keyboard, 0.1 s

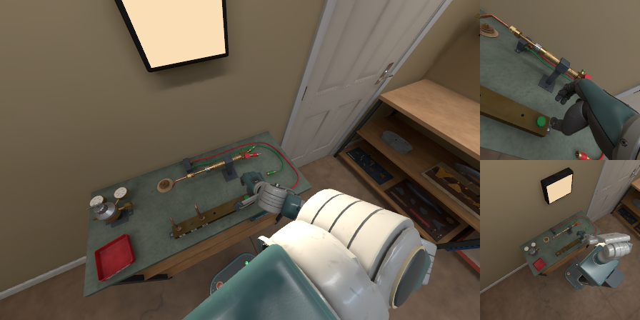R 30 635 293, -8 99 11, -35 -13 93, 36, tips 15 21 124, 24 73 125, 6 73 125, -10 40 66, -21 39 60. Base. Head -35 55. Camera 751, 0 82 57, 100 0 0

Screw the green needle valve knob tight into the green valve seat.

> f8 s4 k2 q1 l1 x1
